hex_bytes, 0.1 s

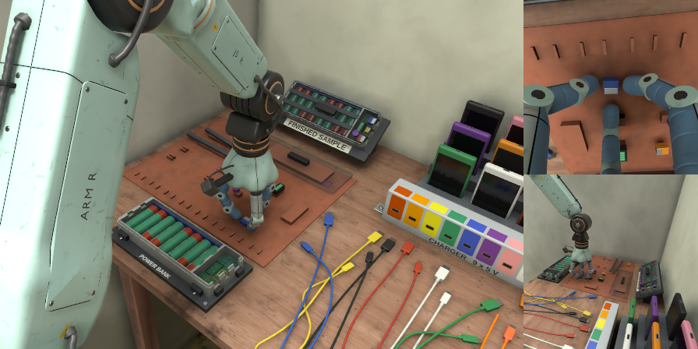R -2 593 631, 0 100 0, -27 0 96, 28, tips 0 -22 147, 19 11 147, -19 11 147. Camera 608, 2 62 78, 100 -4 0

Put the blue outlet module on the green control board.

800800800800800800DA380084C8007CF7DA80082D7E2807
